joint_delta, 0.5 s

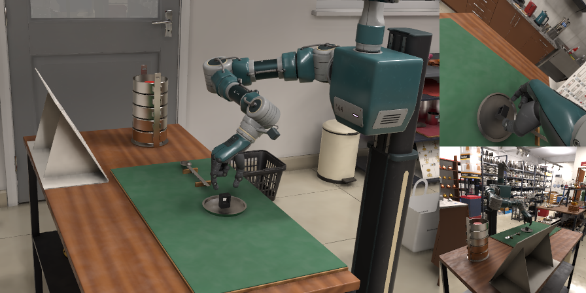R joints 77 36 -96 126 37 -88 95, 462 -17 84, 1 0 -100, 100 -3 1, 27, tips 15 18 124, 15 76 125, 6 44 75, -10 40 66, -22 39 60. Torso joints 652. Base. Camera 1129 1318 737, -41 -85 -34, -91 41 5

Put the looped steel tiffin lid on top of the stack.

R494499481492483518505500t500500500i500500500m500500500r500500500l500500499 T501 B500500500
